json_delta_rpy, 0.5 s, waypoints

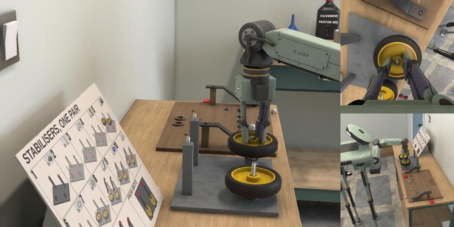R 601 130 100, 0 1 -100, -97 -24 0, 27. Base. Camera 785 1391 551, 2 -95 -30, -100 -2 0

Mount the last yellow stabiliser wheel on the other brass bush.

{"arm": {"position": {"x": -0.2, "y": -0.3, "z": -10.1}, "rotation": {"roll": -0.3, "pitch": 0.0, "yaw": 0.0}, "grip": 0.00}, "base": {"forward": -0.1, "left": 0.0, "turn_left": 0.0}}
